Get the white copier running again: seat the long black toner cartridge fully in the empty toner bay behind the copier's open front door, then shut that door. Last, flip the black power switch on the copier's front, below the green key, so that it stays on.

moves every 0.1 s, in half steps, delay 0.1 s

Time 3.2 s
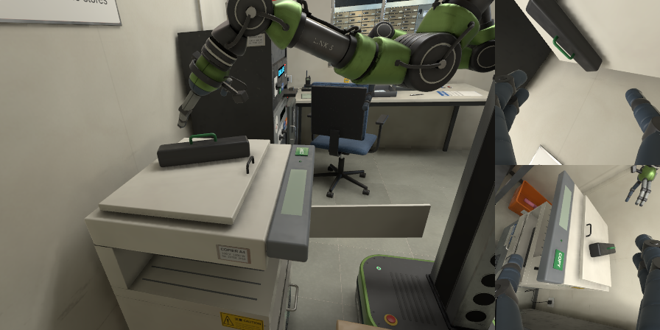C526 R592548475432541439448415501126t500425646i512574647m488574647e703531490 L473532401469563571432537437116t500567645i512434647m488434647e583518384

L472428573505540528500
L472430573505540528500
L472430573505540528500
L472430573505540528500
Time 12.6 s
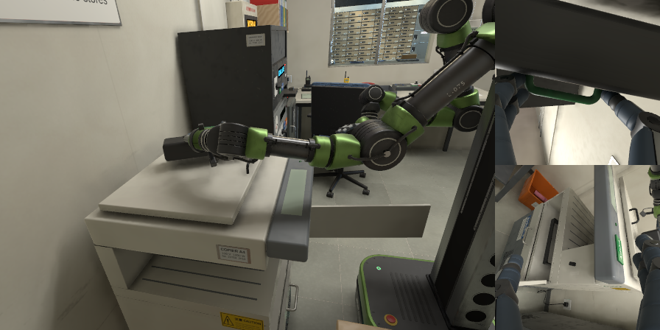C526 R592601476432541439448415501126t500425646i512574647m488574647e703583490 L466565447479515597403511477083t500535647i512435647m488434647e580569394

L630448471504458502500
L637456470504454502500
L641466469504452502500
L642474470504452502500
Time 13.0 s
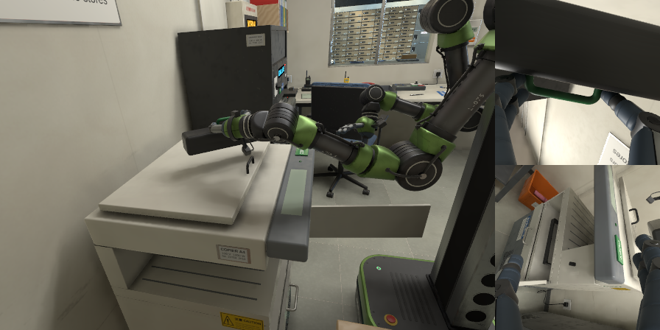C526 R592601476432541439448415501126t500425646i512574647m488574647e703583490 L487559442455514588412511453083t500535647i512435647m488434647e606584395

L642482470504454502500
L642488470503454503500
L642494470503456503500
L642500470503456503500
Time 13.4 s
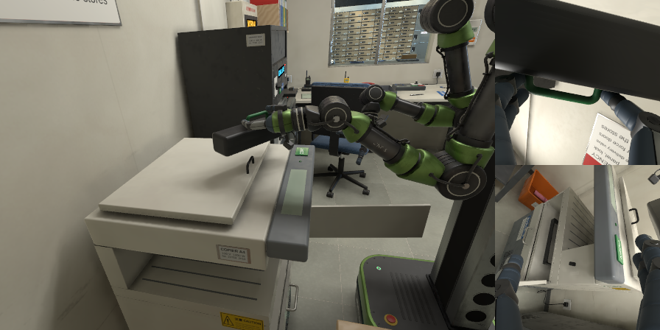C526 R592601476432541439448415501126t500425646i512574647m488574647e703584490 L510557437432513572428511431083t500535647i512435647m488434647e634590393

L640508470503456503500
L638516469503456503500
L634526467503460503500
L631536464503462503500
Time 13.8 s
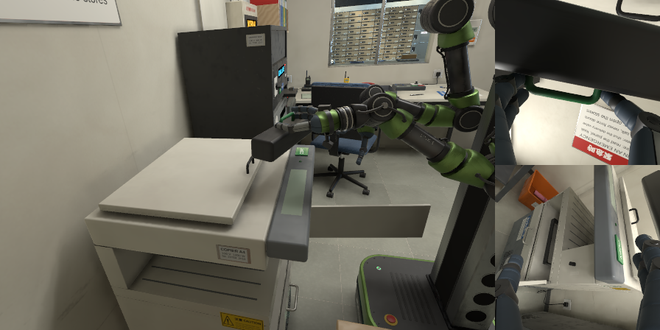C526 R592601476432541439448415501126t500425646i512574647m488574647e702584490 L532560431416511553448511415083t500535647i512435647m488434647e659588383

L624550463503466503500
L619562463500468503500
L607576462500472503500
L599588462500474503500
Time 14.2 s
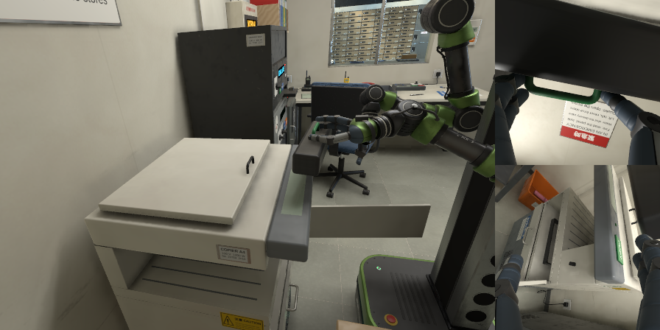C526 R593601476432541439448415501126t500425646i512574647m488574647e702584490 L552569424407510536465511407083t500535647i512435647m488434646e671581363

L585602462501480504500
L573614464501484504500
L559624466500488503500
L548626472500490503500
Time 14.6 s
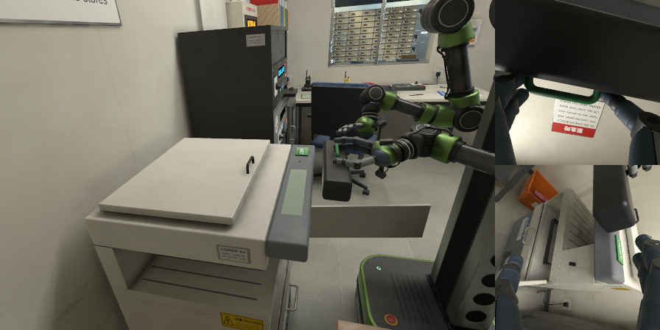C526 R592601476432541439448415501126t500425646i512574647m488574647e703584490 L565587418404507526475511404083t500535647i512435647m488434647e668575347

L533618477
L523604484
L512578489501500501500
L507554493
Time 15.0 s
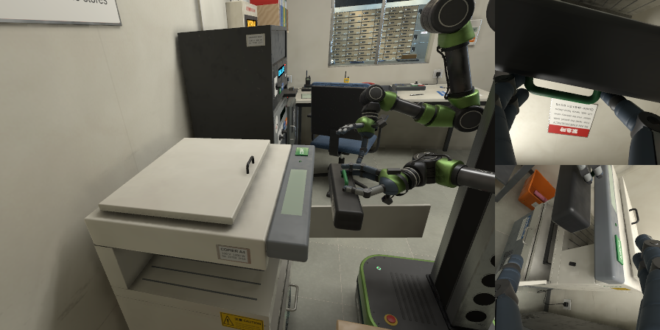C526 R592601476432541439448415501126t500425646i512574647m488574647e703584490 L569604414403506523477511403083t500535647i512435647m488434646e664574344

L504528496
hold
hold
hold
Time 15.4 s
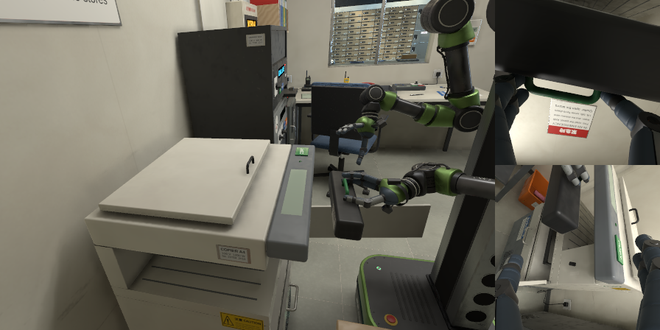C526 R592601476432541439448415501126t500425646i512574647m488574647e703584490 L570609414403505524477511403083t500535647i512435647m488434646e663575345

hold
hold
hold
L500498503
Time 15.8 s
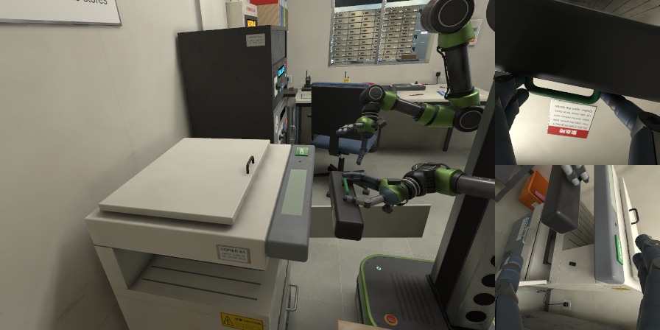C526 R592601476432541439448415501126t500425646i512574647m488574647e703584490 L570609414403505524477511403083t500535647i512435647m488434646e663575345

L499500501
hold
hold
L501498501
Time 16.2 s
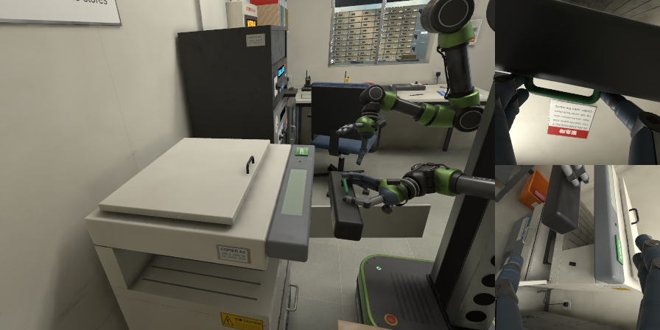C526 R592601476432541439448415501126t500425646i512574647m488574647e703584490 L569610414403505524477511403083t500535647i512435647m488434646e663575345

hold
hold
hold
R501506501e500506500 L501504501e500506500
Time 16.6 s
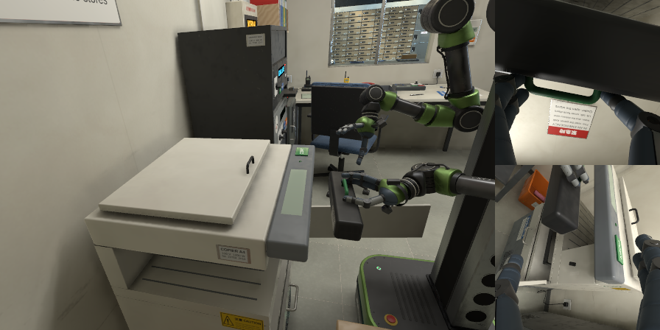C526 R592601476432541439448415501126t500425646i512574647m488574647e703584490 L570610414403505524477511403083t500535647i512435647m488434646e663575345

R501516501e500516500 L501514501e500516500
R503530500e500532500 L501528501e500532500
R501544499e500544500 L500542500e500544500
R500556500e501552499 L500554500e501552501
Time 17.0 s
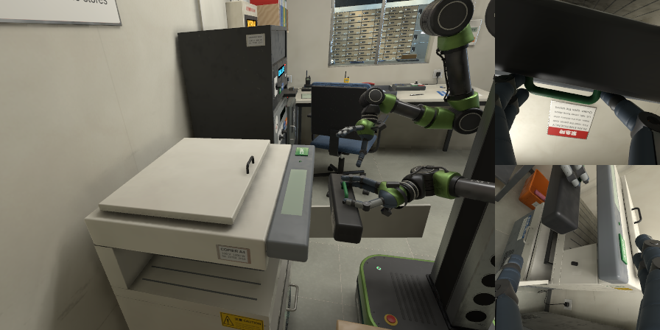C526 R593605476432541439448415501126t500425646i512574647m488574647e703588490 L570614414403505524477511403083t500535647i512435647m488434646e663579345

R500564500e501552499 L500562500e500556503
R501562501e501552499 L501560501e499556501
R501556501e501554499 L501554501e499554501
R501552501e500554500 L501550501e499554499
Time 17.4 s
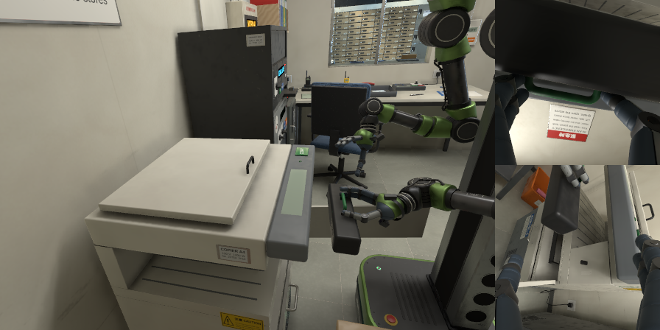C526 R592616476432541439448415501126t500425646i512574647m488574647e703597490 L569625414403505524477511403083t500535647i512435647m488434646e663589346

R500552500e500554500 L500550500e500554500
R500554500e500554500 L500552500e500554500
R500552500e500554500 L500550500e500552500
R503552500e500552500 L501550501e499552499
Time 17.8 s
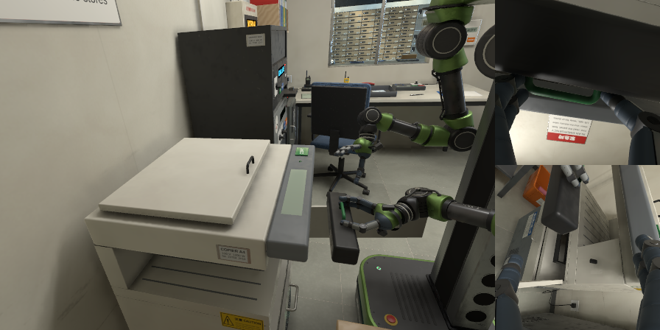C526 R592625476432541439448415501126t500425646i512574647m488574647e703606490 L569634414403505524477511403083t500535647i512435647m488434646e663598346

R503552500e500552500 L501550501e499552499
R503552500e500552500 L503550500e499552499
R501550501e499554499 L503548500e500552497
R500552500e499554499 L500550500e500554500
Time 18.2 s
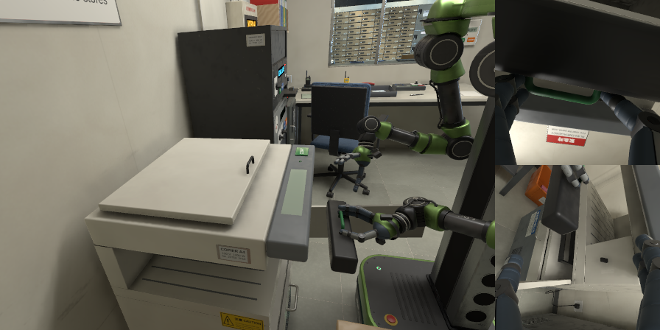C526 R593634476432541439448415501126t500425646i512574647m488574647e703614490 L570643414403505524477511403083t500535647i512435647m488434646e663606346

R500552500e499554499 L500548500e500554500
R500552500e500554500 L500550500e500554500
R501548501e499554499 L501546501e500552497
R501542501e497554500 L501540501e502552496
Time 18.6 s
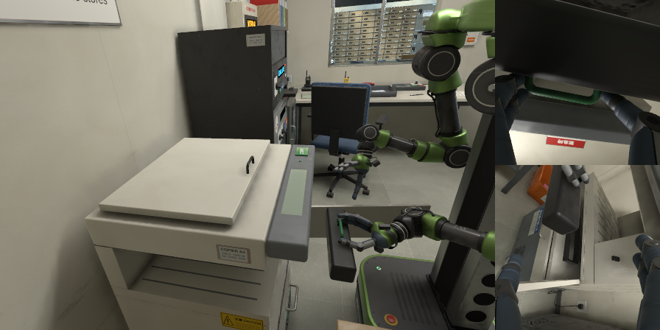C526 R593642476432541439448415501126t500425646i512574647m488574647e703623490 L569651414403505524477511403083t500535647i512435647m488434646e663615346

R501530501e497544500 L501528501e502540496
R500516500
hold
hold
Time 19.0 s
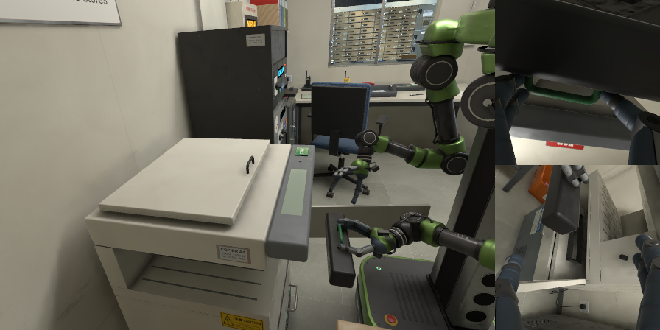C526 R592646476432541439448415501126t500425646i512574647m488574647e703629490 L569655414403505524477511403083t500535647i512435647m488434646e663620345

hold
L494508500
L484518501
L466538502
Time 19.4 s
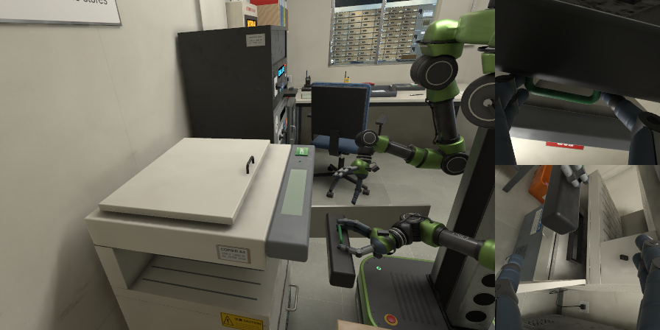C526 R592646476432541439448415501126t500425646i512574647m488574647e703629490 L569656414403505524477511403083t500535647i512435647m488434646e664621346

L449554504500502500500
L432574506501504499500
L418586506
L409592506503504500500
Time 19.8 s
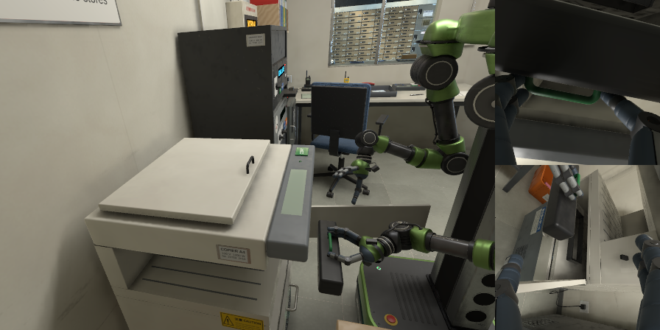C526 R593646476432541439448415501126t500425646i512574647m488574647e703629490 L558667415403505525476511404083t500534647i512435647m488434646e669626360

L401590505
L395576508
L387560508501502499500
L379540512
